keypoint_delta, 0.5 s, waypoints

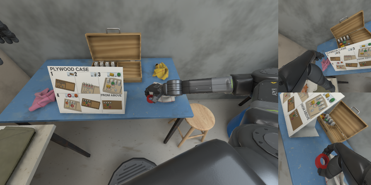R 79 564 417, -4 100 5, -61 -6 79, 49, tips 15 14 124, 24 78 126, 6 78 125, -10 41 57, -21 41 52. L -353 152 275, 0 100 0, 37 0 -93, 96, tips 15 12 123, 21 -106 124, 4 -106 125, -13 -107 122, -28 -104 102. Base. Head -22 50. Camera 648, 0 77 63, 100 0 0

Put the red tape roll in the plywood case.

R489469510491499512508501487t501518497i499491499m500491498r499501499l500500500 L500500500499500500500500500 B499500500 E501500
